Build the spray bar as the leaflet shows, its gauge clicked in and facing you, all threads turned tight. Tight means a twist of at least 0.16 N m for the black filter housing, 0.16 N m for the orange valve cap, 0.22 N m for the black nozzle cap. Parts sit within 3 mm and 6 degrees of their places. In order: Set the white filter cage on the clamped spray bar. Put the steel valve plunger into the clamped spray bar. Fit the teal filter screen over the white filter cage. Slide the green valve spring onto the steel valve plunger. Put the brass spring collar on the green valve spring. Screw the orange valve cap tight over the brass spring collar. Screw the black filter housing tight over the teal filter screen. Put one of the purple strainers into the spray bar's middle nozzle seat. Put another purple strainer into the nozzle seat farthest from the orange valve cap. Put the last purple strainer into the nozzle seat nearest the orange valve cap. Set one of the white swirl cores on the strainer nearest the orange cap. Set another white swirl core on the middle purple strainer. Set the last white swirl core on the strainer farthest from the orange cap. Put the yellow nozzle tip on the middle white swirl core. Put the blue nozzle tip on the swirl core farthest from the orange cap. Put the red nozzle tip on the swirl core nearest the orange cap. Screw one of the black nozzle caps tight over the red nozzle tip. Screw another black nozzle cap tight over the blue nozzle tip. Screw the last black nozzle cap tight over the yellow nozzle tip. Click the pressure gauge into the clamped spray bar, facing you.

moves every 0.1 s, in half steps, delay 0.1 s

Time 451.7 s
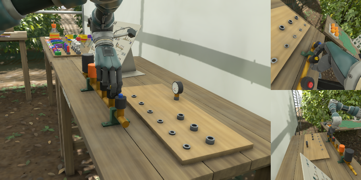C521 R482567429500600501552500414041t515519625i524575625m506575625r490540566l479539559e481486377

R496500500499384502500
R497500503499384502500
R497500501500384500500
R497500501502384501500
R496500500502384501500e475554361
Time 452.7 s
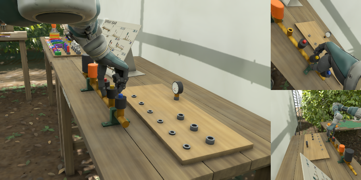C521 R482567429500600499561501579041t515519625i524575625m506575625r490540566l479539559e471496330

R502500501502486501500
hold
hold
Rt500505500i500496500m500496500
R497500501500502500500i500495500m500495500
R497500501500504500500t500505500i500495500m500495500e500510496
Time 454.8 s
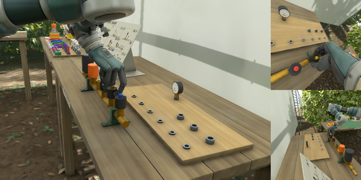C521 R482567429500600501578501438026t514526624i524568625m506567625r490541558l479540552e483491373

R501496498498618499500r499501499l500501499e493476553
R501496498500618500500
R501496498500618500500
R499496497500620500500r500501499e507518494
R498496499500620500500
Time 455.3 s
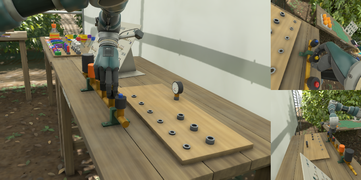C521 R482567429500600500486500401026t514526624i524567625m506567625r490542557l478542551e483491380

R498496499500618500500
R498496499500618500500
R498496499501618498500
R498496499501620498500
R498496499503620499500
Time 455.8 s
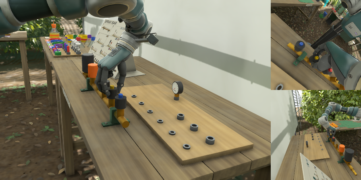C521 R482567429501600499407500462026t514526624i524567625m506567625r490542556l478542551e484495366

R497498501502618501500
R497498501502618501500
R497498501501620498500
R496498500501620498500e459514393
R497498501503614499500
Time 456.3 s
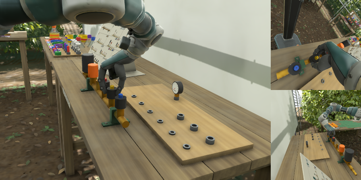C521 R482567429500600499421501561026t514526624i524567625m506567625r490542556l478542551e477496341

R497498501503608499500
R497498503503582499500
R497496503503544499500
hold
hold
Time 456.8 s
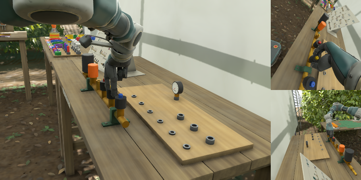C521 R482567429500600499476500597026t514526624i524567625m505567625r490542556l478542551e471495331

hold
R497498501t502511498i499495499m500495498
Rt499500500i500499500m500499500e500514496
R497498501500498500500t500499500i500501500m500501500
R497498501500496500500t500499500i500502500m500502500e501520492
Rt501499500i500502500m500502500e501520492
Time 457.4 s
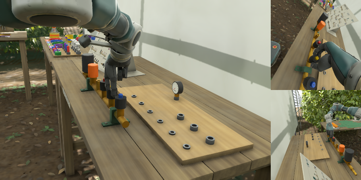C521 R482567429500600499475500597030t513524624i524568625m505568626r490542556l478542551e471497330

R498500499501492498500t500498500i500503500m500503500
R499498502501454498500t501495500i500505500m500506500r500500503l500499503e518536515
R499498502500414500500t501496500r500499504
R499500502501392503500i500503500m501503500r500497504l501498506
R499498502501386503500r500499505
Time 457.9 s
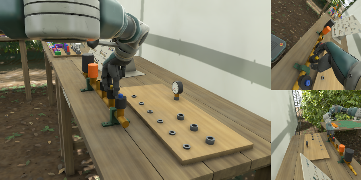C521 R482567429500600500439500579040t514519624i524574625m505575625r490541559l478541554e477504338

R497498501502382501500t501500500r500500504l500500503
R497498501500382500500r500501503l500500502
R497498501500382500500r500500502e527488604
R500498500498384499500r500500502
R498498499498384499500l501500501e512484588
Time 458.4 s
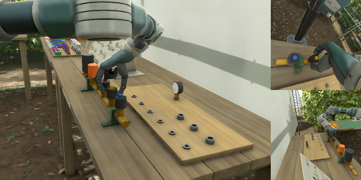C521 R482567429499600501401499487041t515519624i524575625m506575625r490541565l478539559e485503363

R498498499501384498500r500500501
R500498500501382498500e498460570
R500498500499382497500e490440562
R498496499499384497500e485436552
R498498499500384500500
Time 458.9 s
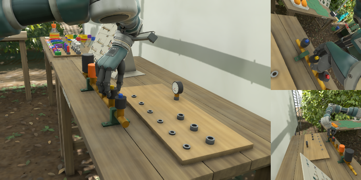C521 R482567429500600501461500408041t515519624i524575625m506575625r490541566l479539559e483493379

R498500499499384502500e491470507
R498500499500384500500
R497498501500384500500
R496500500500384500500e493482457
R496500500500384500500
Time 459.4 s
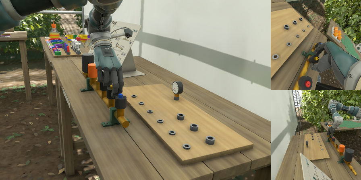C521 R482567429500600500560501420041t515519624i524575625m506575625r490541566l479539559e481487374

R496500500500384500500
R497500501500384500500e486500401
R497500501502384501500
R495498502501384503500e472544362
R496500500502386501500
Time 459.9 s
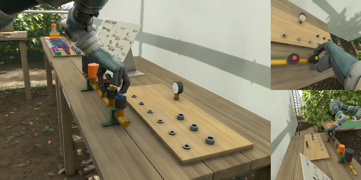C521 R482567429499600500599501512041t515519624i524575625m506575625r490541566l479539559e478489348

R499500502503394499500
R497500501502402501500
R499498504502422501500
R501498503502458501500
hold
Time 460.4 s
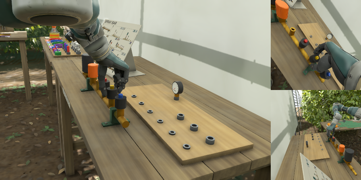C521 R482567429500600500558500581041t515519624i524575625m506575625r490541566l479539559e470497329

hold
hold
Rt500505500i500496500m500495500
Ri500495500
R497500501500502500500t500505500i500495500m500495500
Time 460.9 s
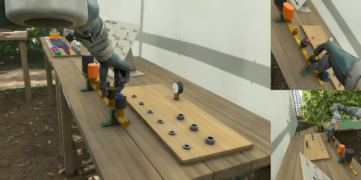C521 R482567429500600500557500582034t515522624i524571625m506571626r490541566l479539559e470497328

Rt500504500i500495500m500494500e500514494
R497498501500502500500t500504500i500495500
R497500501500504500500t500499500i500495500m500499500e500518494
Rt500508498i500496499m500495498e500514494
R496500500500508500500t502525493i498490497m499488495r500500498l500500498
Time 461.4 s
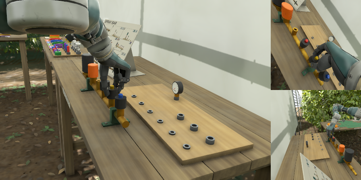C521 R482567429499600500559500581027t515525624i524566626m506567626r490541566l479539559e470500328

R496498499500530500500t503531489i498487495m499485493r500500497
R497498501499554497500m499485494r500500497l501500497
R499498502499566497500t504529490i498485495m500484494r500500497
R499498502499566497500r500500497l501500498
R500498500500564500500t504531488i497484495m500483493r500500497l500500498
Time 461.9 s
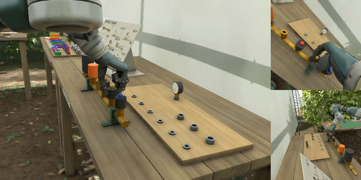C521 R482567429500600500587500549025t515526624i524566625m506567625r490540562l479539556e475498337

R498498499500562500500t504530489i497485496r500500497l500500498
R498498499498564499500m499484494l500500498
R498498499498564499500t505533487i498483495m499482493r500501497l500501498
R498498499498564499500t505537484i497481493m499481491l500501498e519484569
R498498499498562499500t507540481i497480492m499479490e513478567
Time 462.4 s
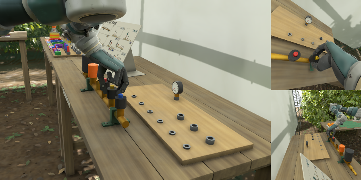C521 R482567429499600500600501495025t513526624i525565625m507567626r490541557l479540552e481495354

R498498499498562499500r499501499l500501499
R499496497499560497500m498478490l500501499
R499496497501548498500t510540481r500501499
R499496497500534500500
R496498499500488500500t513540481r500501499
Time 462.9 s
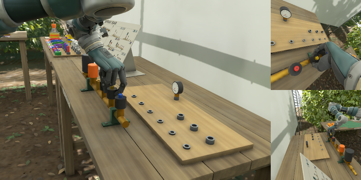C521 R482568430500600501588500452024t510527624i525564625m507567626r490542556l478542551e483494367

hold
hold
hold
hold
R498498499500514500500t512540481
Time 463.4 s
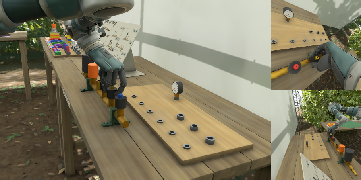C521 R482568430500600500592500462024t513527624i525565625m506567626r490543556l478542551e483494365

R498498499500528500500
R498498499500522500500
R498498499500510500500
hold
hold
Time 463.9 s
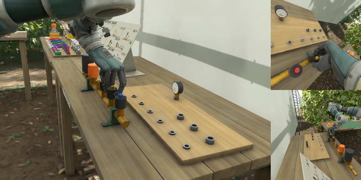C521 R482568430500600500587500450024t512527624i525565625m506567626r490543556l478542551e484495367

Rt507522494i497490497m499488496
R498496499t500499500i500499500m500499500
Ri500501500m500501500
Rt501499500i500502500m500502500
R496496500t501500500i500502500m500502500
R497494503t501499500i500502500m500503500
R497484503t502493500i499509500m500507500r500500503l500500502e493476502
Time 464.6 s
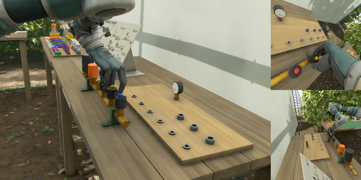C521 R482567429500600500586500450030t512523624i526568625m506569626r490543556l478542551e484494367

R499472502t502493500r500499504l500499503e487458501
R506456507t502496500i498505500m500504499r500498507l501498506e486458497
R519450513t501500500m500501499e489470496
R533460521t501501500r500500503l500500503
R540478525r500500502l500500502
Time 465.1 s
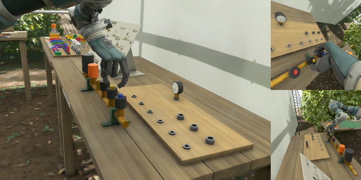C521 R485558431500600500586500450043t514518624i524575625m506576625r490541563l479540557e481486367

R534496523r500500502
R522506515498500499500
R511506506r500500502l500500501
R501502503
hold
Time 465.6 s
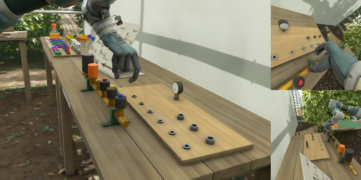C521 R492557435500600499587500450042t515518624i524575625m506576625r490541566l478540559e481486370

hold
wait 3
R497498503
hold
hold
hold
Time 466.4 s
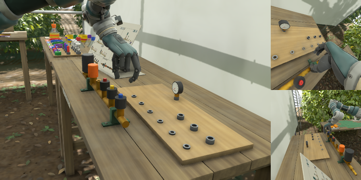C521 R492557436500600500586500450042t515518624i524575625m506576625r490541566l478540559e481486370

hold
Rt500497501i499504501m500495498
Rt500488502i497514502m499480487
Rt500478500i494524500m499473471
Rt501475498i494524497m500476457
Rt501482497i495515496m501488469
Ri497506498m501497486
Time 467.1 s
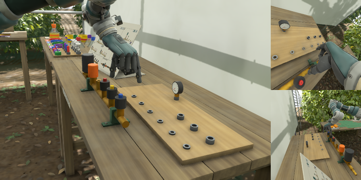C521 R492557435500600500586500450068t515491624i517604624m506544582r490541566l478540559e481486370

Rt500497499m500499494
Rm500500495
R499498502500498500500t500507501i500497501
R512498509500486500500t500512502i500492502
R531498520500472500500t500516501i500489501
